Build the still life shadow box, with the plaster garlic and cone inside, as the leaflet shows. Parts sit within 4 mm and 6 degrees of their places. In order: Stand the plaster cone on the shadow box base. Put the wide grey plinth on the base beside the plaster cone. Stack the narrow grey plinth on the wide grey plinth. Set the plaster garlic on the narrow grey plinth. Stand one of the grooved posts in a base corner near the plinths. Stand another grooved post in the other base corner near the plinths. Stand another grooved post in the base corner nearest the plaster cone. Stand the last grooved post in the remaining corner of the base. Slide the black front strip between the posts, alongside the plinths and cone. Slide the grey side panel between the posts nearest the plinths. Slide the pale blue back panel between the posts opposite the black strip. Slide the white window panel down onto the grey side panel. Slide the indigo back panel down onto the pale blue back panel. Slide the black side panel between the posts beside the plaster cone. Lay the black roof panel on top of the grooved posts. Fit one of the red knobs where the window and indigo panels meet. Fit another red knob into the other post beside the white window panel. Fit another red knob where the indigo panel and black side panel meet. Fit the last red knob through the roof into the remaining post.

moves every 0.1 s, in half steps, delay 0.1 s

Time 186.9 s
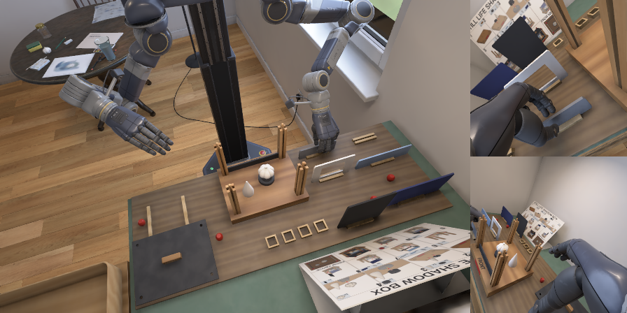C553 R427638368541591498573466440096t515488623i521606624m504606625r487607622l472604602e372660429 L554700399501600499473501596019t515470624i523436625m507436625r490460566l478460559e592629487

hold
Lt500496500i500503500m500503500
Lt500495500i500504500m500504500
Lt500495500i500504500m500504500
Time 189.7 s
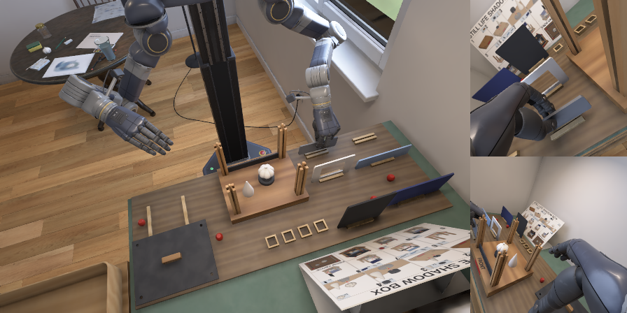C553 R427638368541591498573466440096t515488623i521606624m504606625r487607622l472604602e372660429 L554693399500600499478501598000t515460624i524445625m507445625r490458556l478458551e577653498

L498438499500534500500
L496436499500536500500
L494436498500536500500
L493436496500536500500
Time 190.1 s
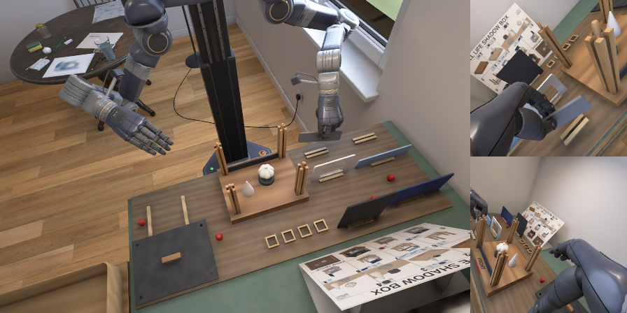C553 R427638368541591498573466440096t515488623i521606624m504606625r487607622l472604602e372660429 L553679398500600499504501600000t515460624i524445625m507445625r490457556l478458551e585641496

L493436496500536500500
L491436495499536502500
L488438492499534502500
L485438489500534500500e518460464
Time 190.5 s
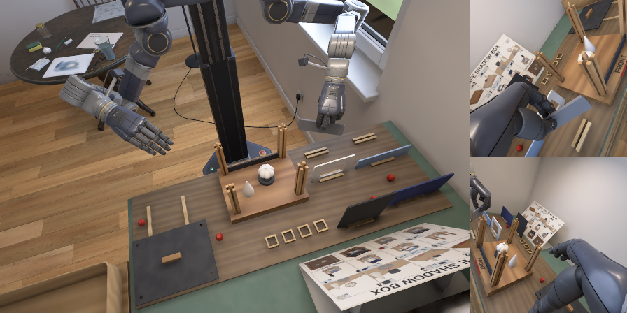C553 R427638368541591498573466440096t515488623i521606624m504606625r487607622l472604602e372660429 L552665397500600499531501595000t515460624i524445625m507445625r490457556l478458551e591631493

L481440486500536500500e516462457
L478442483502536501500e512468449
L473446481502536501500e508472442
L469450478500536500500e503474436
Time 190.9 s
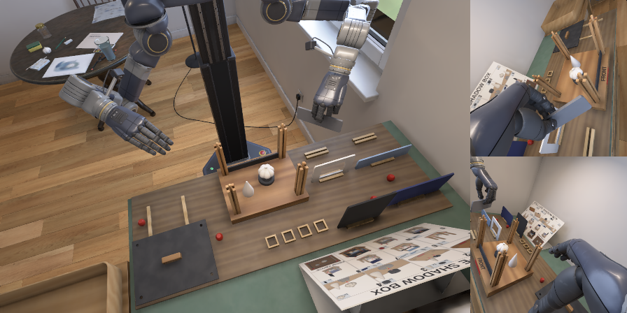C553 R427638368541591498573466440096t515488623i521606624m504606625r487607622l472604602e372660429 L547652393500600500555500583000t515460624i524445625m507445625r490457556l478458551e594623483

L465458472500534500500e499478430
L462464467500534500500e494482427
L457470463499536502500e489482423
L455476463500536500500
